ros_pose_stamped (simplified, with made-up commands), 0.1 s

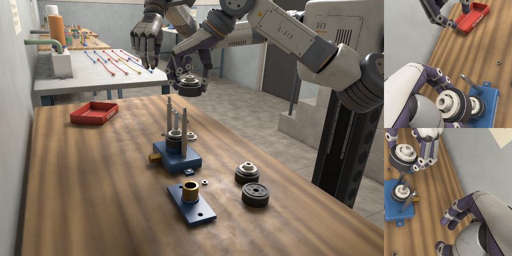R 660 -213 995, 0 1 -100, 74 67 1, 25, tips 15 27 124, 23 67 125, 6 67 126, -10 40 66, -22 39 60. L 649 -28 970, 1 0 -100, -60 80 0, 50, tips 14 -14 124, 24 -79 125, 6 -79 125, -10 -43 56, -22 -42 51. Base. Camera 1021 542 1136, -51 -77 -38, -84 55 3
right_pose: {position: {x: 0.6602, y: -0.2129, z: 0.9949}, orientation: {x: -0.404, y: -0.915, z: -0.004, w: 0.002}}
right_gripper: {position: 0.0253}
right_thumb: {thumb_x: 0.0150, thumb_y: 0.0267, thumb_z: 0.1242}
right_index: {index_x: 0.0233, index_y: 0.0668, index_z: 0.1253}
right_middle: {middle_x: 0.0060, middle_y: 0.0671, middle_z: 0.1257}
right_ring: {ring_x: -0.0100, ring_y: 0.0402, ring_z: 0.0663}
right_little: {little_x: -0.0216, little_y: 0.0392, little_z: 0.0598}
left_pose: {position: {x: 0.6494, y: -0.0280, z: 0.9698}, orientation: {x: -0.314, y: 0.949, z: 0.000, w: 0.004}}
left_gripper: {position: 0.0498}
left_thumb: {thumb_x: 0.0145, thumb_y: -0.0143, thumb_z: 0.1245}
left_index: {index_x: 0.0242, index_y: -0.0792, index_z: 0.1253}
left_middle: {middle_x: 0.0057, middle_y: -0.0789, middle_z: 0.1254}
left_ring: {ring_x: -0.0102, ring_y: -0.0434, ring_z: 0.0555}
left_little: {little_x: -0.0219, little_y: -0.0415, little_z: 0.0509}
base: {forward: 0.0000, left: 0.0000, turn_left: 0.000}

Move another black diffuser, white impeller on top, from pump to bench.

right_pose: {position: {x: 0.6603, y: -0.2118, z: 0.9953}, orientation: {x: -0.404, y: -0.915, z: -0.004, w: 0.002}}
right_gripper: {position: 0.0250}
right_thumb: {thumb_x: 0.0150, thumb_y: 0.0264, thumb_z: 0.1235}
right_index: {index_x: 0.0233, index_y: 0.0661, index_z: 0.1246}
right_middle: {middle_x: 0.0060, middle_y: 0.0670, middle_z: 0.1257}
right_ring: {ring_x: -0.0099, ring_y: 0.0403, ring_z: 0.0667}
right_little: {little_x: -0.0212, little_y: 0.0394, little_z: 0.0601}
left_pose: {position: {x: 0.6091, y: 0.0088, z: 0.9592}, orientation: {x: -0.314, y: 0.950, z: 0.001, w: 0.001}}
left_gripper: {position: 0.0349}
left_thumb: {thumb_x: 0.0170, thumb_y: -0.0489, thumb_z: 0.1151}
left_index: {index_x: 0.0225, index_y: -0.0615, index_z: 0.1218}
left_middle: {middle_x: 0.0054, middle_y: -0.0614, middle_z: 0.1204}
left_ring: {ring_x: -0.0105, ring_y: -0.0429, ring_z: 0.0556}
left_little: {little_x: -0.0212, little_y: -0.0407, little_z: 0.0518}
base: {forward: 0.0001, left: -0.0002, turn_left: 0.000}
